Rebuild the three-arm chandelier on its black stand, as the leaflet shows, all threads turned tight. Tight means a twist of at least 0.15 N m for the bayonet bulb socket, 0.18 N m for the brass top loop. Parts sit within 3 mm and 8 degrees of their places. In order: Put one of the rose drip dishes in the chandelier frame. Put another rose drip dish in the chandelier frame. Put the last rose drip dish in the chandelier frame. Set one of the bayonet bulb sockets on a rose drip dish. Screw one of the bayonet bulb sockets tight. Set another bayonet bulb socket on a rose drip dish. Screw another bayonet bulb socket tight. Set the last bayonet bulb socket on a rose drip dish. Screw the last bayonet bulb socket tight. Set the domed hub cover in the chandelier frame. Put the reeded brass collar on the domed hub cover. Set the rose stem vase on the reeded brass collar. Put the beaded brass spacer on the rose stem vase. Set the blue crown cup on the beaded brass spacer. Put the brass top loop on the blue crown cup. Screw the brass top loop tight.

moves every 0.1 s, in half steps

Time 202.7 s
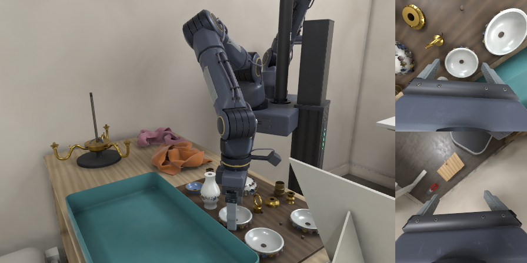C517 R631523662500600500400500502110e618442588 L522601402500600500475500403102e505490459

hold
L500502503
hold
L499498502500500500460
L500498500500500500460
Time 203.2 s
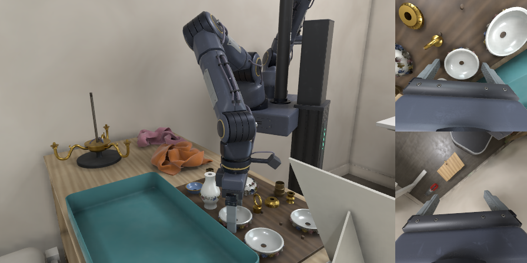C517 R631523662500600500400500502110e618442588 L522602402500600500475500403102e505491458

L502498501500502500460
hold
L500498503500500500460
L499498502500498500490
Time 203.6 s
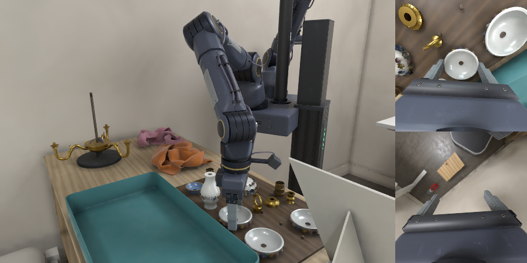C517 R631523662500600500400500502110e618442588 L522602402500600500474500403082e505491458

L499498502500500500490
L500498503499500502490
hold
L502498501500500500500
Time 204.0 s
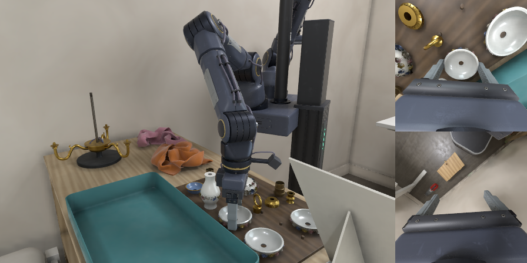C517 R631523662500600500400500502110e618442588 L522602403500600500474500403082e505491458

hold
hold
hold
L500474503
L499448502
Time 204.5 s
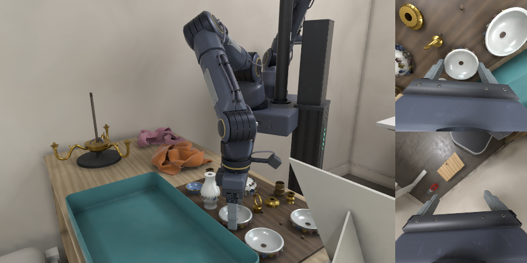C517 R631523662500600500400500502110e618442588 L522601402500600500474500403082e505490459

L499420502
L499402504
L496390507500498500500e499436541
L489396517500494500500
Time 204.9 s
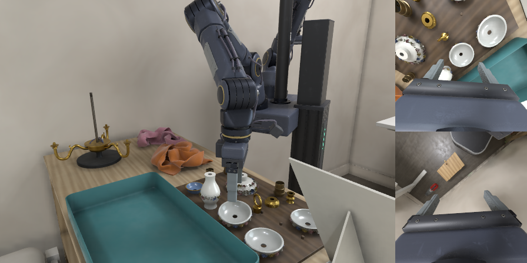C517 R631523662500600500400500502110e618442589 L522581403500600500475499403080e506477465

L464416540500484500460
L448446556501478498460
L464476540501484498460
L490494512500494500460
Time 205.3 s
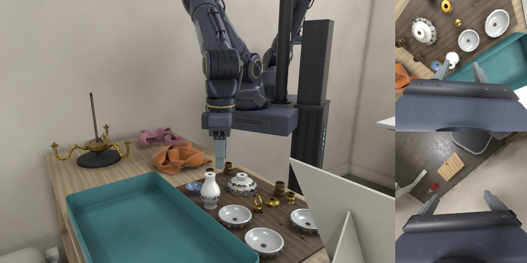C517 R631523662500600500400500502110e618442588 L514568411500600499487500401048e503467476

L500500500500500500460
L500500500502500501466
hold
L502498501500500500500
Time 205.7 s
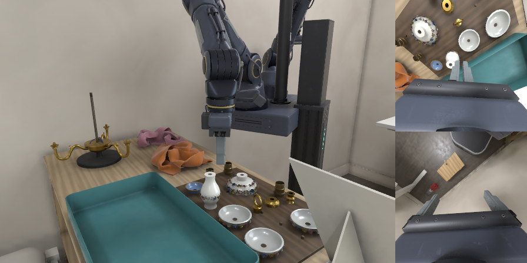C517 R631523662500600500400500502110e618442588 L514569411500600500487500401000e503467476

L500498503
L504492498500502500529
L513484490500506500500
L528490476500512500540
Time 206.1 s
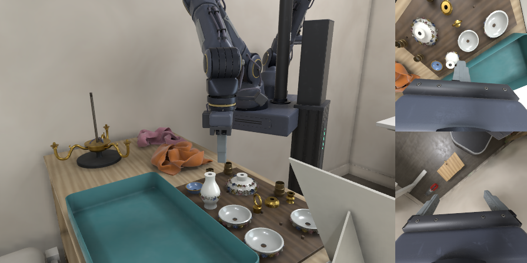C517 R631523662500600500400500502110e618442588 L515567410500600500485500401000e504467475

L541510464500518500540
L538536464500518500540
L521562481500510500540
L505576497499502502540
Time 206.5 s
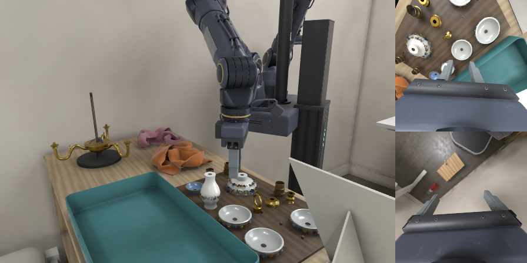C517 R631523662500600500400500502110e618442588 L522575403500600501474501403046e506474468

L500578503499500502540
L500568503498500499540
L500550500498500499527
L499530502
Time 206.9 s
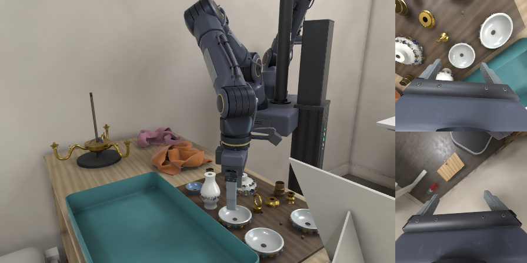C517 R631523662500600500400500502110e618442588 L522589403500600500474500403102e506482463

hold
hold
hold
hold
hold
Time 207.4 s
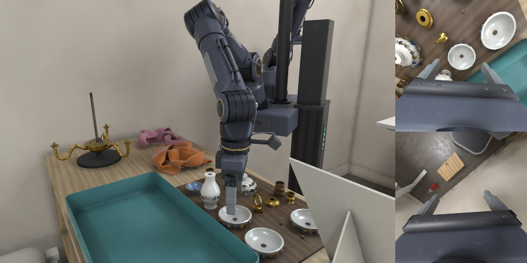C517 R631523662500600500400500502110e618442588 L522591403500600500474500403102e506483462

L502512501
L503526500
L501536498
L500540500e495532488
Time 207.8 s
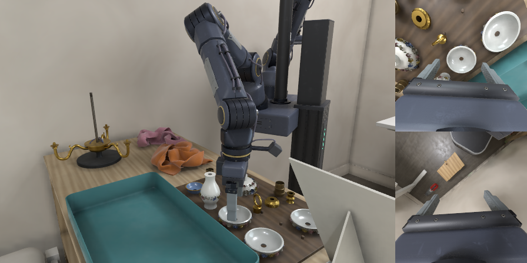C517 R631523662500600500400500502110e618442588 L522596403500600500474500403102e506486460

L500538503
L500528503
hold
L500502503
